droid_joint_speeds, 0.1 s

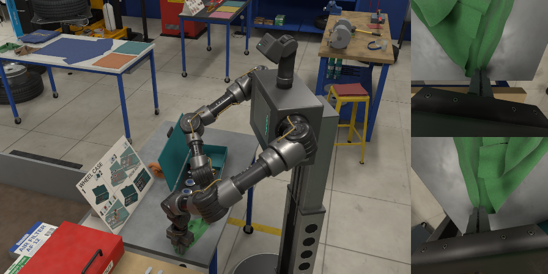R joints 67 -10 -122 80 -60 -19 -49, 363 32 854, 0 0 -100, 77 -63 0, 2. L joints 67 19 -109 73 -58 -14 13, 506 186 854, 0 0 -100, -75 66 0, 3. Torso joints 932. Base. Camera 557 1325 2168, -12 -83 -54, -99 15 -2

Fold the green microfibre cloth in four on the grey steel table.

[0.15, 0.07, 0.13, 0.27, -0.17, -0.01, 0.25, 1.00, 0.14, 0.06, 0.06, 0.27, -0.16, -0.05, 0.09, 0.97, -0.001, 0.000, 0.000, 0.00]
